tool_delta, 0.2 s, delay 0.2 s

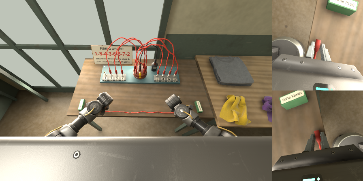R 324 800 275, 50 87 -2, -4 0 -100, 21. L -271 801 290, -42 91 0, 1 0 100, 21. Base. Head 0 60. Camera 817, 0 87 50, 100 0 0

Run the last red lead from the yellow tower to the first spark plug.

R501499497500500500479 L501501497499500500479 B500500500
